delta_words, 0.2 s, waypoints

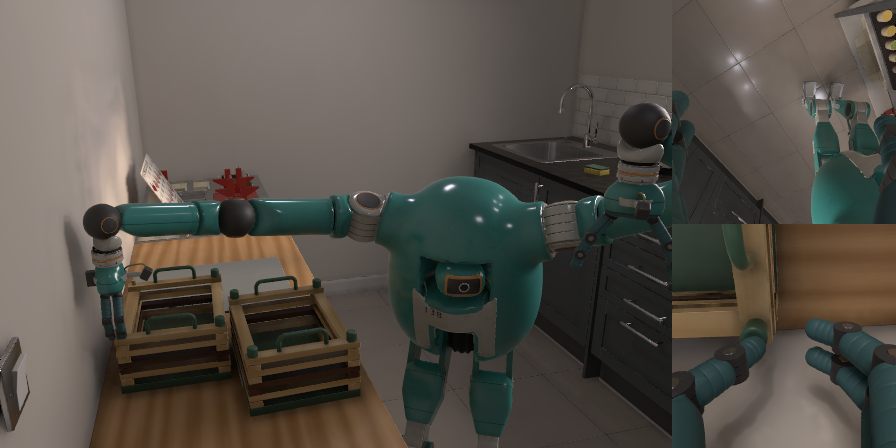R -471 584 1121, 0 100 0, 25 0 -97, 28, tips 0 -22 144, 12 23 147, -12 23 147. L 479 383 927, 0 100 0, -95 0 32, 126, tips 0 75 145, 12 -74 147, -12 -74 147. Base. Camera 1552, -1 31 95, 100 2 0

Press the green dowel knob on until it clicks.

R near 1 tipright 1 open 4t500496502i500500500m500500500 L left 1 near 1 tipaway 0 B500500500
